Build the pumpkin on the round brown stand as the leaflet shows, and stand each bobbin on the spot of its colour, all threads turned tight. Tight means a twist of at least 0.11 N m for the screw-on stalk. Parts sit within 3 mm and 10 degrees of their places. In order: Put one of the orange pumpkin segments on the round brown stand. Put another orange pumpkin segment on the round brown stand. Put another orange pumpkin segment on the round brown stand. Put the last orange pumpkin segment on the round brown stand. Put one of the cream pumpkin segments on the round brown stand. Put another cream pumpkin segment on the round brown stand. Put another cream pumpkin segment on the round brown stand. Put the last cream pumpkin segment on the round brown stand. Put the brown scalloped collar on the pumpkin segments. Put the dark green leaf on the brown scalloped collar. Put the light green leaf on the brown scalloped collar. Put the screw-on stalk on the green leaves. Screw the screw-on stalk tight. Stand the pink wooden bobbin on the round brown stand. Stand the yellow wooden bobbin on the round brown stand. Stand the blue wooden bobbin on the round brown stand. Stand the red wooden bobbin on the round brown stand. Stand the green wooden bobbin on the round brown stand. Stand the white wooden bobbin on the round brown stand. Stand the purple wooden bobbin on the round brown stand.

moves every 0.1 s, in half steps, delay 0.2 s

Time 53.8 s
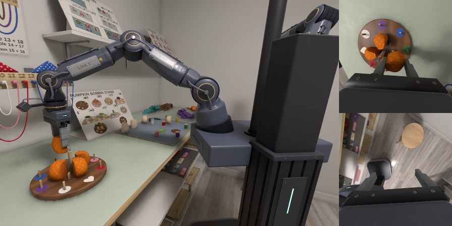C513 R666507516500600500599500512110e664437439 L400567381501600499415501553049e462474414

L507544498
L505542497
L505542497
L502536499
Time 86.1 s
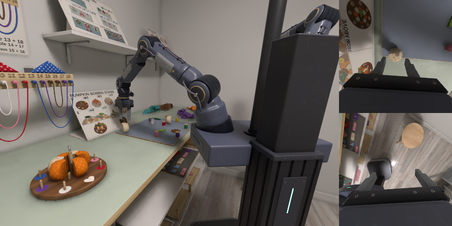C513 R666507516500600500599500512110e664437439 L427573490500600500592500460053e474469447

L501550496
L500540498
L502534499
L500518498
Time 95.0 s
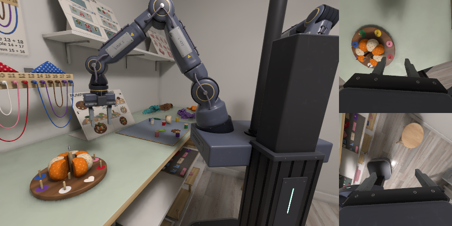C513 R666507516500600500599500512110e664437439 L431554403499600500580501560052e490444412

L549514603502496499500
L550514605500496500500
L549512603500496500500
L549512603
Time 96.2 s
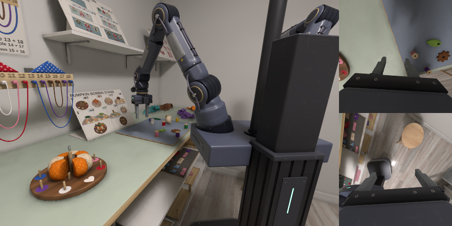C513 R666507517500600500599500512110e664437439 L462563468499600499575501566052e493444428

L549514603500496500500e496526565
L549514603500496500500
L549512603502496500500
L549512601502496500500
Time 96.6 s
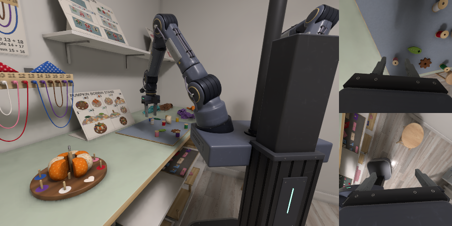C513 R666507517500600500599500512110e664437439 L471566489500600499573501568052e492449441

L549512603502496500500
L549512603
L549512603502496499500
L549512603
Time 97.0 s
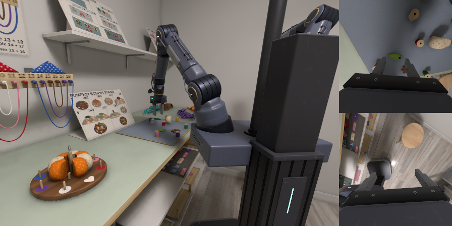C513 R666507517500600500599500512110e664437439 L482568510500600500571501571052e495455456

L549514603500496500500
L546512596500496500500
L538510579
L529506559502498500500
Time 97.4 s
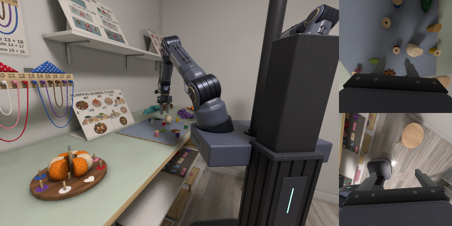C513 R666507517500600500599500512110e664437439 L492571532500600500569500572052e500465470

L515502531
hold
hold
L499500498
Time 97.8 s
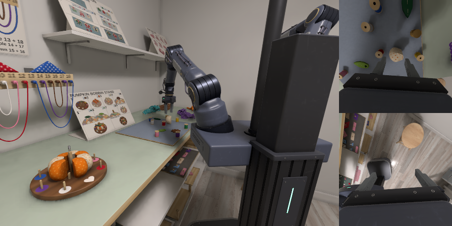C513 R666507517500600500599500512110e664437439 L498573545500600500568500574052e505472479

L499502498500500500513
L499518498
L499534498500502500500
L499548498
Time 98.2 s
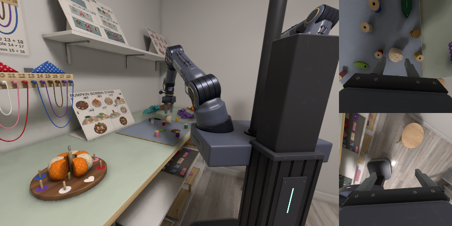C513 R666507516500600500599500512110e664437439 L498573545500600500568500574052e505473479

L500550498502502500500
L500544498
L500534498
L498518500
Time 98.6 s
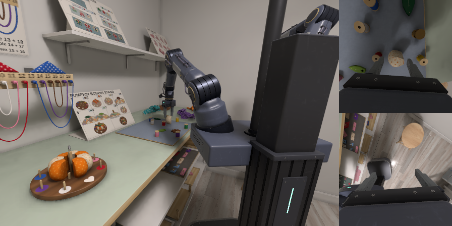C513 R666507517500600500599500512110e664437439 L498582545500600500568500573065e504477481

hold
hold
hold
hold
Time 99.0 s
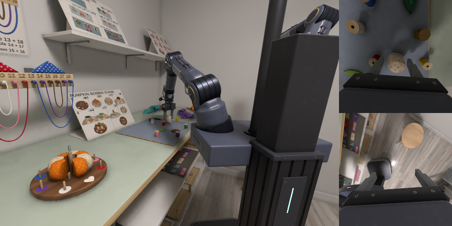C513 R666507516500600500599500512110e664437439 L498587545500600500569500573065e504480483

hold
L501498496
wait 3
L500500498500500500460
L500500498500500500460
L500498498500500500460
hold
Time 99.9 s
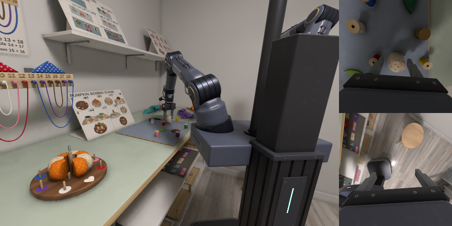C513 R666507517500600500599500512110e664437439 L498587545500600500569500573065e504480483

hold
L499498498500500500460
L499500498500500500490
L500500498500500500490
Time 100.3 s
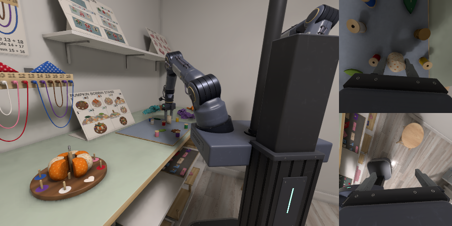C513 R666507517500600500599500512110e664437439 L498587545500600500569500573049e504480483

L500482498500500500490
L500452498
L497420489500498500500
L488404472500496500500
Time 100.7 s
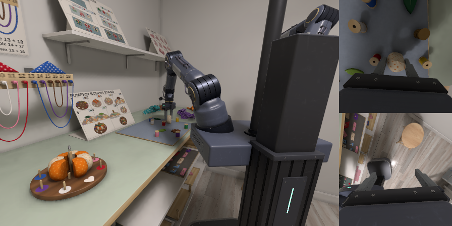C513 R666507517500600500599500512110e664437439 L498584545500600500569500573049e504479482

L477408449500492500500
L466430422500486498500e475432432
L456452403500484500500e472436423
L452470395500484500500
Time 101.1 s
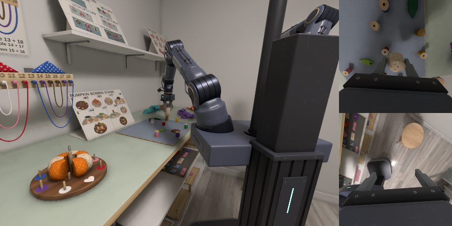C513 R666507516500600500599500512110e664437439 L495567538500600501566500575049e504467474

L452480393498484500500
L451484391498484500500
L449486389498484500500
L452488393500484500500
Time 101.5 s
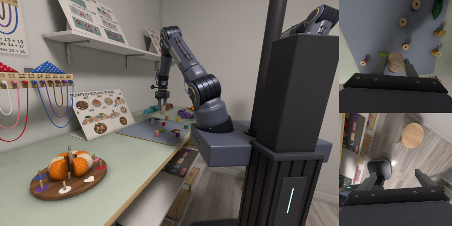C513 R666507517500600500599500512110e664437439 L485561517500600501556500583049e499455458

L451488391500484500500
L452486393500486500500
L451486391500484500500
L453486392500484500500
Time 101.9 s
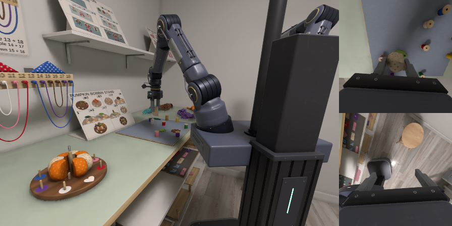C513 R666507516500600500599500512110e664437439 L475558495500600501547499588049e496447443

L452486393498484500500
L452486393498484500500
L451488391500484500500
L453488392500484500500
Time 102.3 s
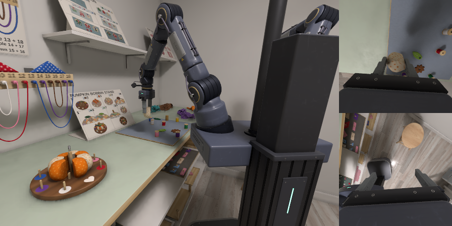C513 R666507516500600500599500512110e664437439 L464556473500600501536499593049e497442429

L453486392500484500500
L451486391500484502500
L453486392500484500500
L453486392498484500500
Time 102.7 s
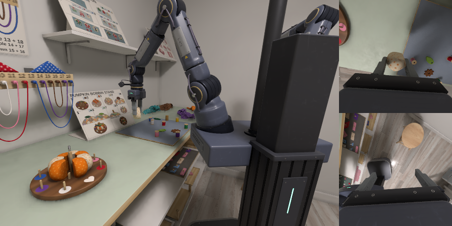C513 R666507516500600500599500512110e664437439 L455553451500600501526499597049e499439419

L451486391498484500500
L451488391500484502500
L451486389500484500500
L453486392500484500500
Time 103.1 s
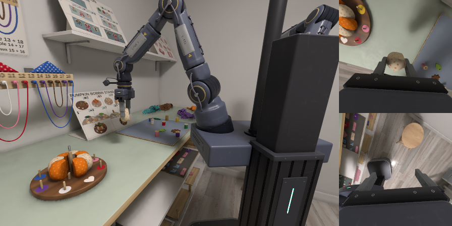C513 R666507516500600500599500512110e664437439 L444551429500600501515499599049e500439415

L452488393500484500500
L450488393500484502500
L453488392498486501500
L453486392498484500500
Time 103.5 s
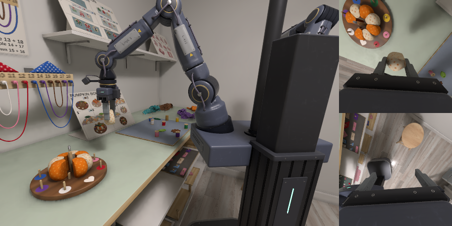C513 R666507516500600500599500512110e664437439 L434548407500600501503499600049e496441415

L453488392500484500500
L452492393500484500500
L454502394500484502500
L454516394500484502500
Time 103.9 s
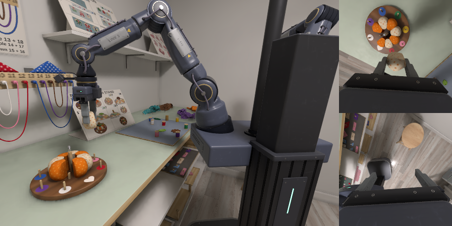C513 R666507516500600500599500512110e664437439 L424546385500600501492499600049e486447415

L460542410500486500500
L472574438500490500500
L485588468
L497578489
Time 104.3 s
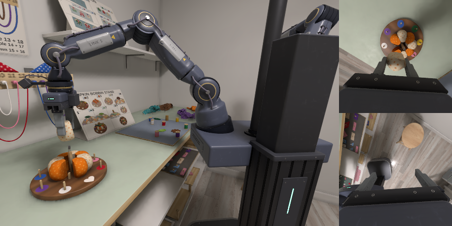C513 R666507516500600500599500512110e664437439 L415551366500600501482499598049e473459410

L500552498
L502522500
hold
hold
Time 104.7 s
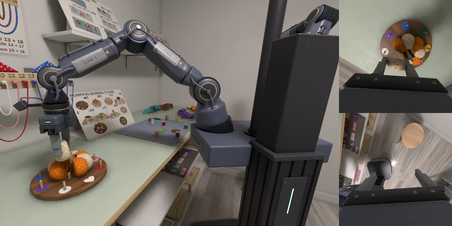C513 R666507516500600500599500512110e664437439 L414566363500600501481499598049e466468407

hold
L502498500
hold
L501498502
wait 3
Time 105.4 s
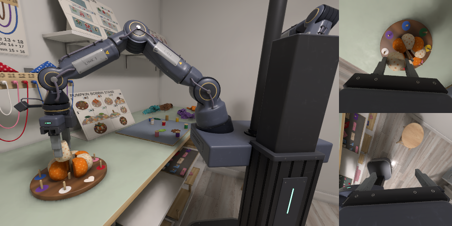C513 R666507516500600500599500512110e664437439 L414566364500600501481499598049e466468407

L493498471500496502500
L484496440497492505500
L476500412496488507500
L473510401496486507500
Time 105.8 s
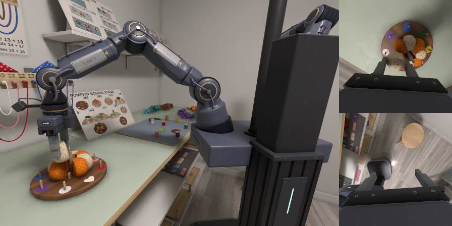C513 R666507516500600500599500512110e664437439 L413566360499600500479500598049e466468406

L473530401496486509500
L474548411494488509500
L479570427494488509500
L484582449496490507500
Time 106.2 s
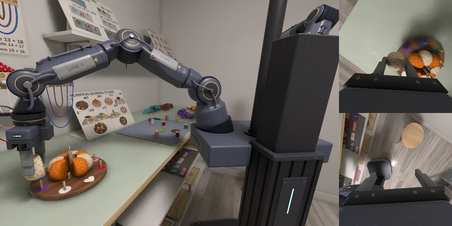C513 R666507516500600500599500512110e664437439 L407570341494600497470501595049e462478396

L491578469
L498562485
L499540496500500502500
L500526500
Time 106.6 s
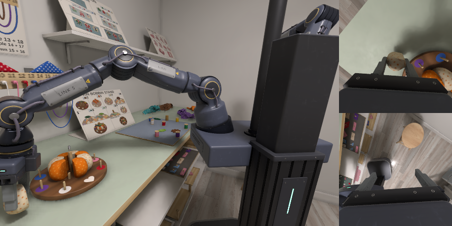C513 R666507516500600500599500512110e664437439 L404585331491599494465502593049e459493387

L502512500
hold
hold
L502500500500500500518
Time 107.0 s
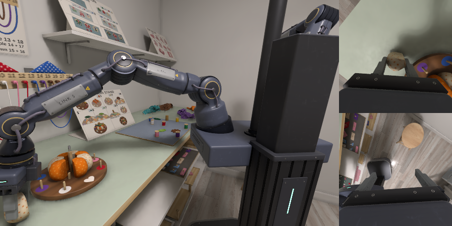C513 R666507516500600500599500512110e664437439 L404590331490599494465502593049e458497385

hold
hold
hold
hold
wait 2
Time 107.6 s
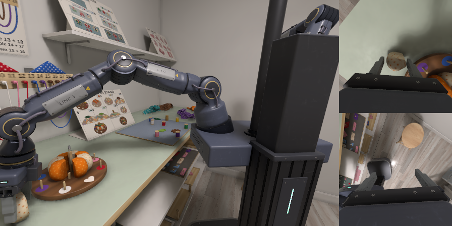C513 R666507516500600500599500512110e664437439 L404590331490599494465502593066e458497385

hold
L500496498503494495500
L497494497507486489500
L495492495509484488500
L497494497509484488500
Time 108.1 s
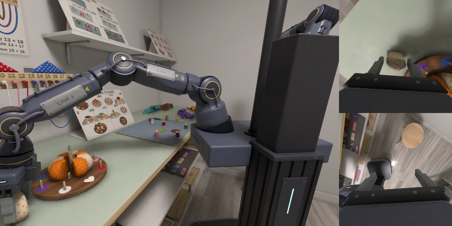C513 R666507516500600500599500512110e664437439 L404590331493600495462501592067e458498385

hold
L500498500503496497500
hold
hold
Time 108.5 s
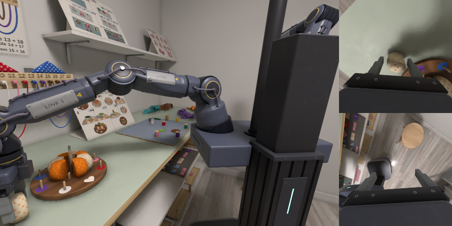C513 R666507516500600500599500512110e664437439 L403589331500600500454500589067e458505380

L502498500500500500460
L502498500500500500460
L502498500500500500460
L502498499500500500460
L502498499500500502460
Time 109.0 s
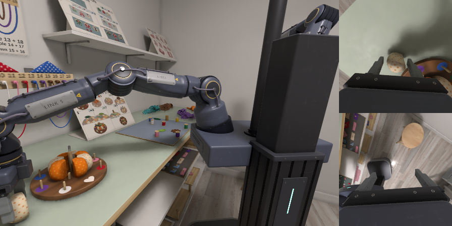C513 R666507516500600500599500512110e664437439 L403589331500600500454500589061e458506380

L502498499500500502490
L501494502500500500490
L503468505500500500490
L504436509500502500500
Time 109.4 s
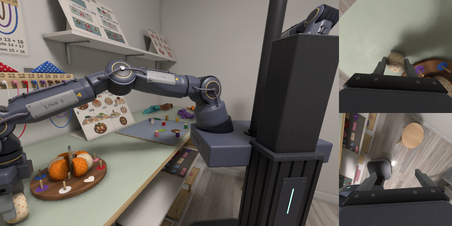C513 R666507516500600500599500512110e664437439 L403589330499600500454500589049e458505380

L510410527500506500500
L519408548500512500500
L527420573500518500500
L533444591500520498500
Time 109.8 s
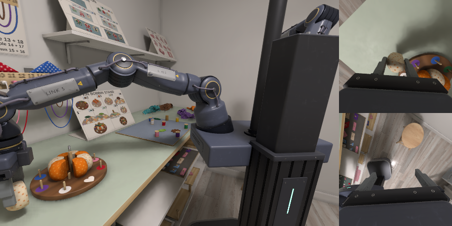C513 R666507516500600500599500512110e664437439 L404578333500600500455500589049e459496384

L537468602500520498500
L536484604502520499500
L534496589502516500500
L525502566500512500500
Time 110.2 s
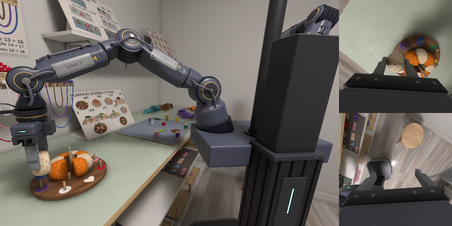C513 R666507516500600500599500512110e664437439 L409566350499600500467500594049e462476398

L514502534
L505500512
hold
hold
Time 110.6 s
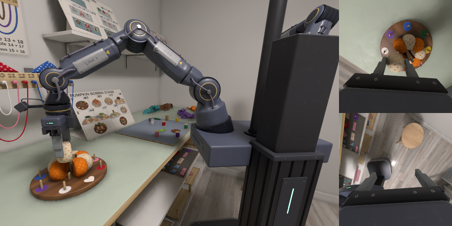C513 R666507516500600500599500512110e664437439 L415566364499600500476500597049e467467407

hold
L502498500500502500500
L500498498
hold
L500500498
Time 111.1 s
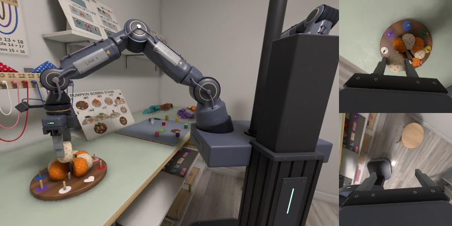C513 R666507516500600500599500512110e664437439 L415566364500600500476500597049e467467407

hold
hold
L502514499
L500530500502504500500
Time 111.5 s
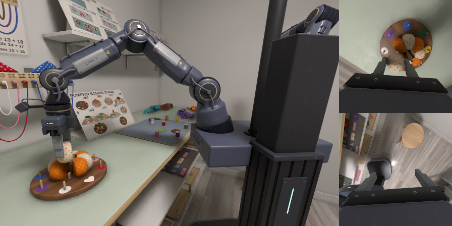C513 R666507516500600500599500512110e664437439 L414566364500600500476500597049e466467406

L500542500
L500540500
L501538502
L501532502
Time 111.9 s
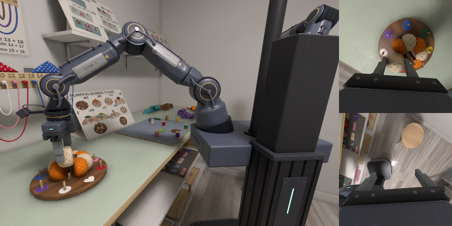C513 R666507516500600500599500512110e664437439 L414571364500600501478499598049e465470405

L502518500
hold
hold
hold
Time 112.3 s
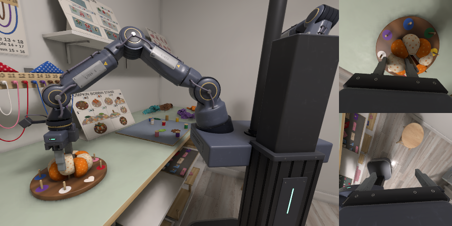C513 R666507516500600500599500512110e664437439 L414578365500600501478499598049e463474405

L500506500
L500514500
L502520499
L502520499
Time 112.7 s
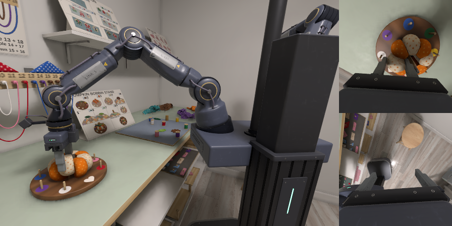C513 R666507516500600500599500512110e664437439 L414579365500600501478499598049e463474405

L502518499
L500516498
hold
hold
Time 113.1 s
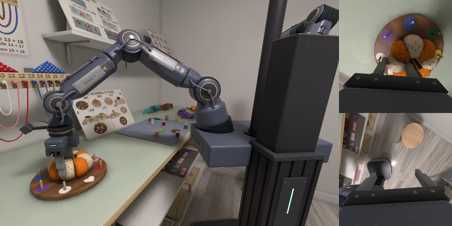C513 R666507516500600500599500512110e664437439 L414583364500600501478499598049e461476404

L502502500
hold
L502502500500500500510
L502502499500500500504
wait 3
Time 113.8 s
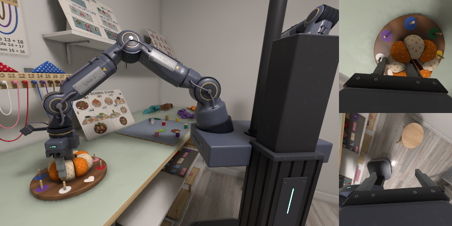C513 R666507516500600500599500512110e664437439 L414584364500600501478499598049e461477404

hold
hold
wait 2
L502466499
L502430499
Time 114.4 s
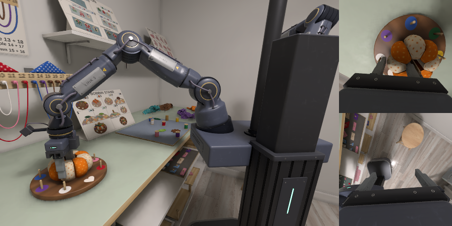C513 R666507516500600500599500512110e664437439 L414584364500600501478499598052e461477404

L500398498
L502388500
L503384503
L508386510
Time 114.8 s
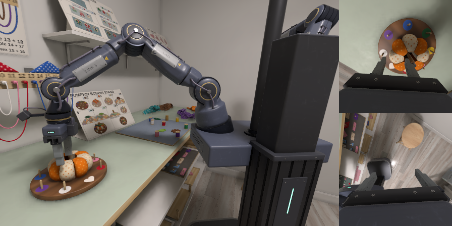C513 R666507516500600500599500512110e664437439 L414570364499600501478499598053e464470405

L523420541500502498500
L536454573500506498500
L548492596500508500500
L549514601500508500500
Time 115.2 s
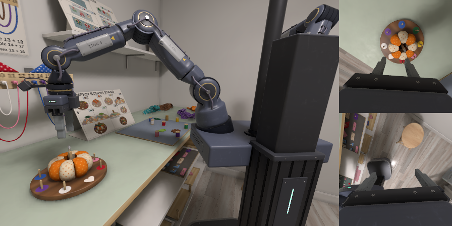C513 R666507516500600500599500512110e664437439 L417550370500600501479499598053e473459409

L552524606500508500500
L551524603500508500500
L553524604500508500500
L551524603500508498500
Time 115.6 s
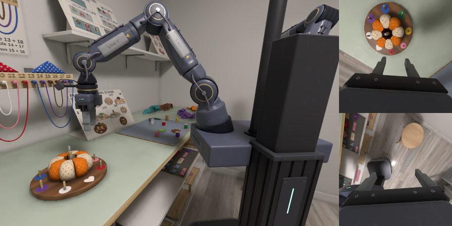C513 R666507516500600500599500512110e664437439 L427553390499600500485500599053e484449415

L551524601500508498500
L549524601500508500500
L553524604502508500500
L553524604502508500500
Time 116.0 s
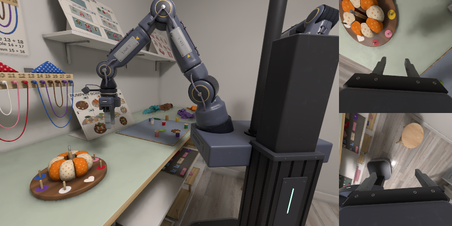C513 R666507516500600500599500512110e664437439 L437558412500600500490500600053e491444418

L554522600500506500500
L558524601500508500500
L561524597500508498500
L561524593500508498500
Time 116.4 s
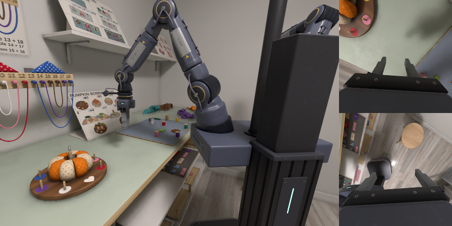C513 R666507516500600500599500512110e664437439 L448563433499600500495500600053e494442421

L565524594502508500500
L570524593502508500500
L572524592500508500500e512508561
L574524586500506500500e516510568
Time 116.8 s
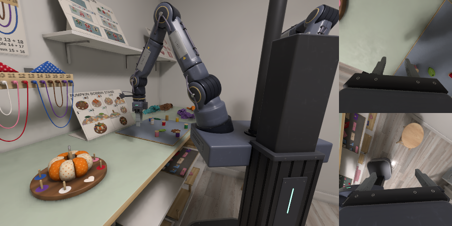C513 R666507517500600500599500512110e664437439 L461569453500600500501500600053e495443428

L576524585502508500500e521512567
L578524583502508499500
L579524579500508498500
L583524580500508500500
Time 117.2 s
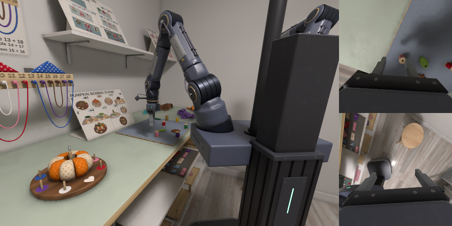C513 R666507517500600500599500512110e664437439 L476574471499600500507500600053e498445442

L584522576500508500500
L587522575502508500500
L588522571502508499500
L586522569500506498500
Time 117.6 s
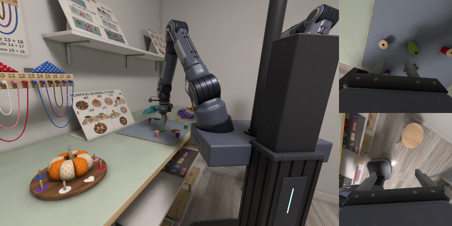C513 R666507517500600500599500512110e664437439 L493579487500600500512501599053e506449456

L572518557500506500500
L554514540
L530508522
hold
